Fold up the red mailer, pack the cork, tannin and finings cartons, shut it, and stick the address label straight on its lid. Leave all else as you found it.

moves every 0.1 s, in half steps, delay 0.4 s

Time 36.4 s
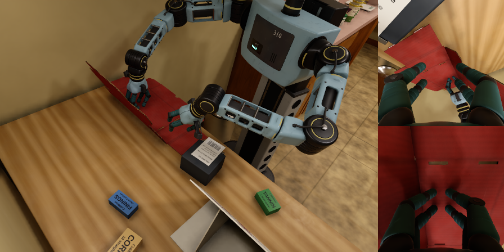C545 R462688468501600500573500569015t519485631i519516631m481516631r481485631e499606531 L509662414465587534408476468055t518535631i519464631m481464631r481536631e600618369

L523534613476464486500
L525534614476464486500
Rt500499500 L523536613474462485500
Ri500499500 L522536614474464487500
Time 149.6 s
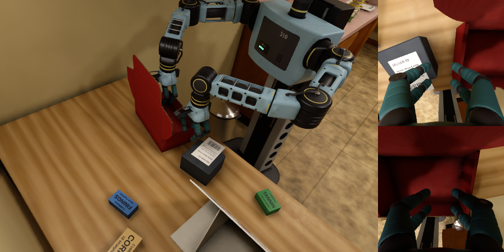C545 R491663452495600500448498585038t519473631i519527631m481527631r481473631e512603527 L520663406497600498447500585037t519526631i519473631m481473631r481527631e594604381

Re505478494 Le497478508
Re506474492 Le497474508
Re505470491 Le495470509
Re505472491 Le495470509
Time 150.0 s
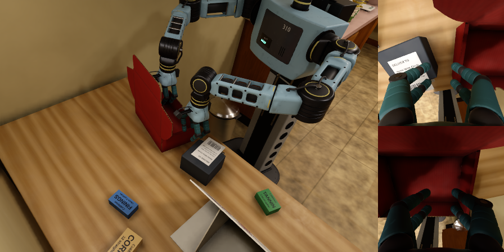C545 R491663452495600500448498585038t519473631i519527631m481527631r481473631e512599527 L520663406497600498447500585037t519526631i519473631m481473631r481527631e594600382

R502498501e507474491 Le495472509
Re507474491 Le494472511
Re507476491 L502498501e494474511
R503498502e506480492 L503496502e495480509
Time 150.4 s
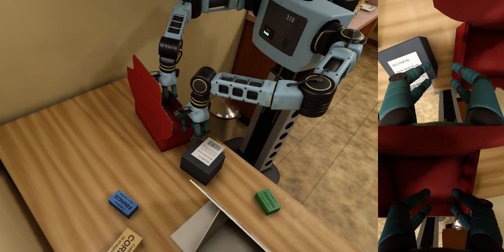C545 R491663452495600500448498585038t519473631i519527631m481527631r481473631e513594526 L520663406497600498447500585037t519526631i519473631m481473631r481527631e593595383

Re505486494 Le497486508
hold
hold
hold
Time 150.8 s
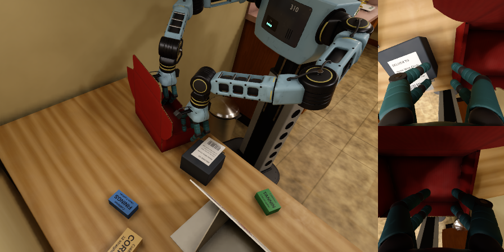C545 R491663453495600500448498585038t519473631i519527631m481527631r481473631e514589524 L520663406497600498447500585037t519526631i519473631m481473631r481527631e593590384

hold
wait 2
R503498500500498500500 L504498501 B501501498
R504498501 L506498502500498500500 B501503497
L509498502 B501504496
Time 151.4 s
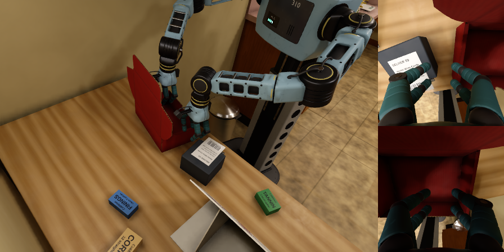C545 R491663453495600500448498585038t519473631i519527631m481527631r481473631e514587524 L520663406497600498447500585037t519526631i519473631m481473631r481527631e593588384

R506498499500498500500 L509498502 B502504495
R507496501500496500500 L512498501500498500500 B503505494
L512500504500496500500 B503506493
R507498501500496500500 L513500506500496500500 B503506491
R508498499500496500500 L516498505500496500500 B503507490
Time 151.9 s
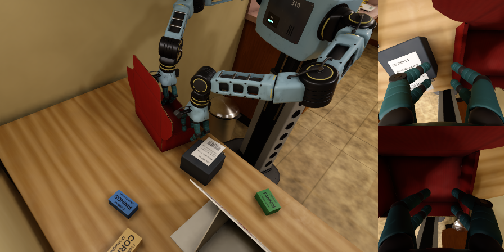C545 R491663452495600500448498585038t519473631i519527631m481527631r481473631e515587524 L520663406497600498447500585037t519526631i519473631m481473631r481527631e592588383

R510498500500494500500 L516498505500494500500 B504508490
R509500502500494500500 L518498504500494500500 B504509489
R508500499500494500500 L519500505500494500500 B505510488
R508500499500494500500 L521500506500494500500 B505511486
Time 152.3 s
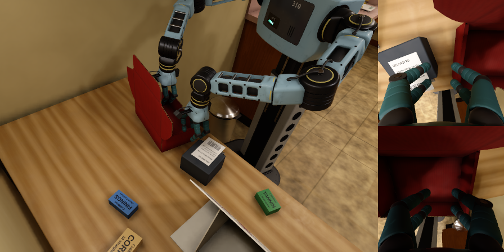C545 R491663452495600500448498585038t519473631i519527631m481527631r481473631e515587524 L520663406497600498448500585037t519526631i519473631m481473631r481527631e591588380

R511498499500494500500 L521498506500492500500 B505511486
R513498500500492500500 L523498506500492500500 B505511485
R512498501500492500500 L524498509501492498500 B506512484
R512498501500492500500 L525498507501492498500 B506513483
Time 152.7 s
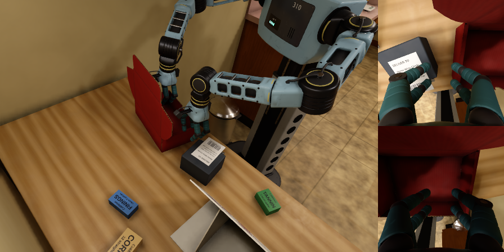C545 R491663452495600500448498585038t519473631i519527631m481527631r481473631e517587523 L520663406497600498448500585037t519526631i519473631m481473631r481527631e588588374

R511500499500492500500 L525500507500492500500 B507514483
R512498497500492500500 L526500505500492500500 B507514483
R514498498500492500500 L528500507500492500500 B507514482
R513498500500490500500 L527498508500492500500 B507514481
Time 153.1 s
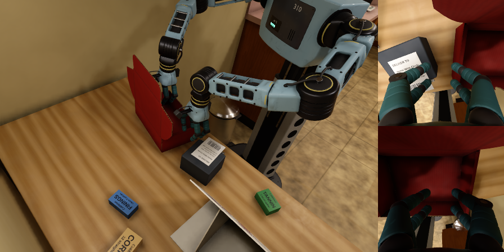C545 R491663453495600500448498585038t519473631i519527631m481527631r481473631e518587523 L520663406497600498447500585037t519526631i519473631m481473631r481527631e586588370

R513498503500490500500 L530498511500490500500 B507515481
R513500500500490500500 L528498509500490500500 B507515481
R514500498500490500500 L529500508501490498500 B507516480
R514500498500490500500 L529498508501490498500 B508516480
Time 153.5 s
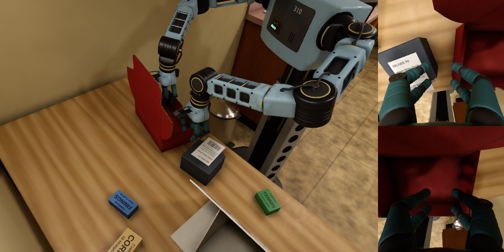C545 R491663452495600500448498585038t519473631i519527631m481527631r481473631e519587522 L520663405497600499448499585037t519526631i519473631m481473631r481527631e582588364

R514498498500490500500 L531500509498490499500 B508516480
R514498498500490500500 L529500508498490499500 B508516480
R514498498500490500500 L530500511500490500500 B507516480
R516498500500490500500 L531498509500490500500 B507515480
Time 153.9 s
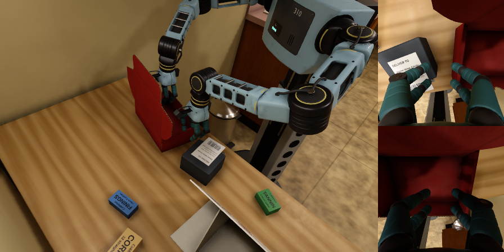C545 R491663453495600500448498585038t519473631i519527631m481527631r481473631e521587521 L520663406496600499448499585037t519526631i519473631m481473631r481527631e577588357

R516498500498490499500 L531498509500490500500 B508515480
R516498500498492499500 L531498509500490500500 B508516480
R513500500500492500500 L528500509501492498500 B507516480
R514500498500490500500 L529500508500492500500 B507515480
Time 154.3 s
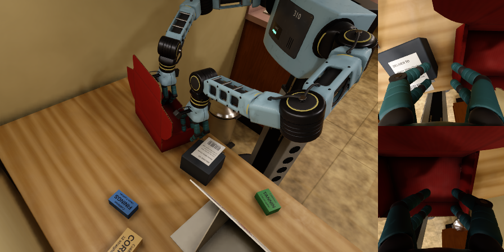C545 R491663452495600500448497585038t519473631i519527631m481527631r481473631e523587520 L520663406497600498447500585037t519526631i519473631m481473631r481527631e570588351

R514498498500490500500 L529498508500490500500 B507515481
R513498500500490500500 L528498509500490500500e501496498 B507515481
R513500500500492500500 L527500508498490499500 B507514482
R513500500500492500500 L527500508498492499500 B507514482
